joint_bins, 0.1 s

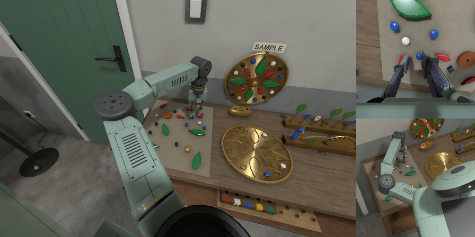R joints -63 100 88 89 80 92 132, 755 169 830, 0 0 -100, -37 93 0, 30. Torso joints 572. Base. Camera 231 34 1305, 65 29 -70, 41 -91 0

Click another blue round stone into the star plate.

128 128 128 127 128 128 129 63 128 128 128 128
